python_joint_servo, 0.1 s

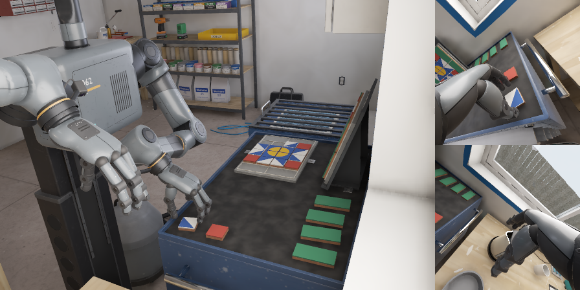R joints 55 138 -56 130 -67 42 -165, 418 -333 272, 0 0 -100, 100 0 0, 96, tips 17 -13 122, 29 106 123, 6 107 125, -18 107 121. L joints 26 12 -74 116 -11 -112 89, 382 -68 35, 2 0 -100, -98 -22 -2, 55, tips 17 -11 124, 27 -82 125, 6 -82 125, -13 -41 67. Torso joints 781. Base. Camera 844 -728 597, -43 80 -42, 89 45 -7
right.servo_j([0.963, 2.410, -0.977, 2.274, -1.169, 0.732, -2.878])
right.gripper.move(0.096)
right.move_thumb(0.017, -0.013, 0.122)
right.move_index(0.029, 0.106, 0.123)
right.move_middle(0.006, 0.107, 0.125)
right.move_ring(-0.018, 0.107, 0.121)
left.servo_j([0.460, 0.213, -1.288, 2.032, -0.188, -1.953, 1.547])
left.gripper.move(0.055)
left.move_thumb(0.017, -0.011, 0.124)
left.move_index(0.027, -0.082, 0.125)
left.move_middle(0.006, -0.082, 0.125)
left.move_ring(-0.013, -0.041, 0.067)
torso.move(0.781)
base.move(0.000, 0.000, 0.000)

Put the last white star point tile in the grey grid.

left.servo_j([0.446, 0.225, -1.301, 2.012, -0.198, -1.919, 1.560])
